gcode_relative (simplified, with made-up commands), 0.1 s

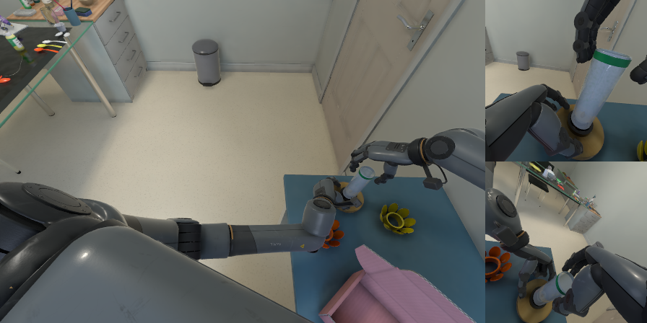R 571 -148 159, 1 -1 -100, 30 95 -1, 52, tips 17 12 124, 27 80 125, 6 81 125, -16 80 121. L 553 -122 28, 38 -61 -69, -81 -58 6, 43, tips 18 -5 124, 27 -84 125, 6 -45 67, -13 -42 59. Base. Head 25 55. Camera 112 31 700, 52 24 -82, 42 -91 0

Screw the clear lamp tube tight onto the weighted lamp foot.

T1 G91 G1 X0.0 Y0.4 Z0.1 A-0.1 B0.2 C10.6 S51.9
T2 G91 G1 X0.0 Y0.0 Z0.0 A0.0 B0.0 C0.0 S27.6
